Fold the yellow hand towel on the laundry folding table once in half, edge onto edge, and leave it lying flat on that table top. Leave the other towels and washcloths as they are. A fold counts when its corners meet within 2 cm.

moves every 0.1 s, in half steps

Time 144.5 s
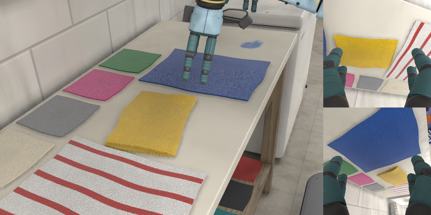C532 R555583541468593481552500414112t519434631i519566631m481566631r481434631e635531596 L515586435483598504480500402112t519566631i519434631m481434631r481566632e592550400

hold
hold
hold
hold
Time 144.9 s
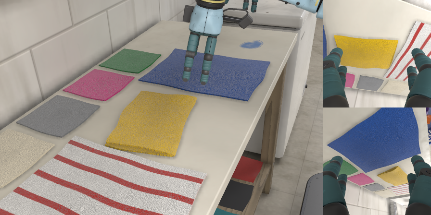C532 R555583541468593481552500414112t519434631i519566631m481566631r481434631e635531596 L515586435483598504480500402112t519566631i519434631m481434631r481566632e592550400

hold
hold
hold
hold
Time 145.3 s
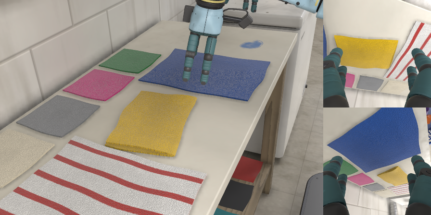C532 R555583541468593481552500414112t519434631i519566631m481566631r481434631e635531596 L515586435483598504480501402112t519566631i519434631m481434631r481566632e592550400

done
